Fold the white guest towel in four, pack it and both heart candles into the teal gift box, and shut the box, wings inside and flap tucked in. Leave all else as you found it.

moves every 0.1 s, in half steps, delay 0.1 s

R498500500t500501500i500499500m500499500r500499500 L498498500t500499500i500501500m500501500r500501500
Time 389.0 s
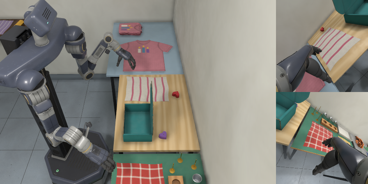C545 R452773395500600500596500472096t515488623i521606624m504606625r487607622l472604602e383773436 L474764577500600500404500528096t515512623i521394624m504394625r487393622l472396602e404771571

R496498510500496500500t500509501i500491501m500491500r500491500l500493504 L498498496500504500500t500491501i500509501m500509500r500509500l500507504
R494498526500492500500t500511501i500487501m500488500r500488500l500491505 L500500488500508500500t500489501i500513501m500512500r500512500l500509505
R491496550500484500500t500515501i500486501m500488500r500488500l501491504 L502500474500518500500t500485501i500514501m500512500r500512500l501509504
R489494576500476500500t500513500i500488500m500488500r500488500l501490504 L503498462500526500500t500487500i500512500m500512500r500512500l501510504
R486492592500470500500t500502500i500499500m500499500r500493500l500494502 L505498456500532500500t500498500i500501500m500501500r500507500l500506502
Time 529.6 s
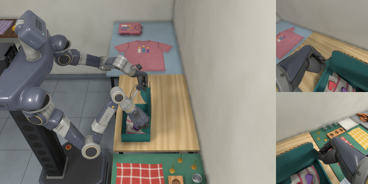C545 R507746440529588538556516419000t516540624i521553626m504552624r488550621l473549609e437755409 L507746501529588462443483419000t516464624i523450625m504451625r488454622l472451609e443741552

R483508522510530501500e485520577 L482508478489468501500
R478512525509528497500e470528585 L478510477491470495500t502478491i496513494r500501499e507506477
R470518522507522490500t501518493r500499500e458530556 L472516477493478489500e497512489
R466526521504514480500 L467524479496486480500e479526500
R465532519502506473500 L465532485498494472500e462540509
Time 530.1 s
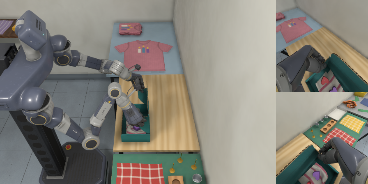C545 R502747442542583536534522409000t517540624i521554627m504552624r488548620l473549609e432761423 L503747498542583464465478409000t516463624i518449626m504451625r488455621l472451609e445743549

R464538516501500469500 L463536491499500468500t501479492i503514495e446548519
R464542514502496467500 L464540493497502468500e436548524
R467542513500496466500 L466540494498502466500e431544527
R467540511500496466500 L467538492498504464500t498481492e424544523
R470540510500496466500 L467538492498504464500e413546519
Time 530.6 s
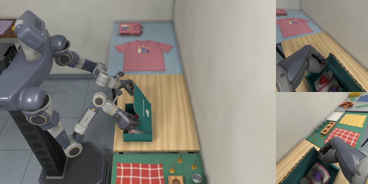C545 R493755443570563533535510407000t517539624i521554627m504552624r488549621l473549609e398774417 L493755498570564467464490407000t518462624i522447626m504450625r488455621l472451609e426756555

R472542508500496465500 L471538491498504464500e415536518
R475544507500496465500 L476540491500504465500t496481492e430518523
R477546508500496465500t500518493r500498499 L476542491500506466500e445508523
R479544506502496467500 L476540491500506466500e462500522
R481538509500496473500 L480534490499504470500
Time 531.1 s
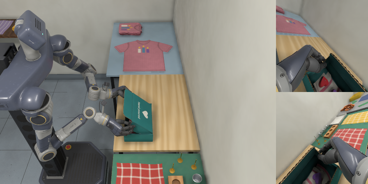C545 R487764443587536533537497407000t517539624i521554627m504552624r487549621l473549609e368772413 L487764498586537466463503407000t518462624i522447626m504450625r488455621l472451609e409761561

R484530510500496481500 L485524489498504479500
R489520509502494488500 L490516491500504487500t495481492r501501500
Ll501501500
R495508509500496500500
R497506510t499517493i498483493 L497500491t495481492l497501500
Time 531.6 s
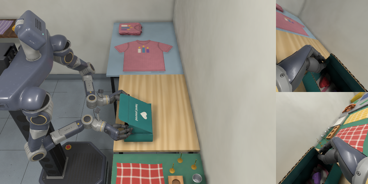C545 R485768443591524534537492407000t517539624i521555627m504552624r487548621l473549609e362770412 L485768498591524466463508407000t518462624i522447626m504450625r488455621l474451609e408760562

hold
Rt499510497i499490497m500498499r500499500 Lt497489496i499508497m500503498l498500500
Rt500501500i501499500m500499500r500501500 Lt500499500i500501500m500501500r499500500l499500500
Rt500499500i501501500m500501500r500502500l500501500 Lt500501500i500498500m500498500r500498500l500499500
Rt500497500i501503500m500503500r500503500l500503500 Lt500502499i500494501m500497500r500497500l500498500
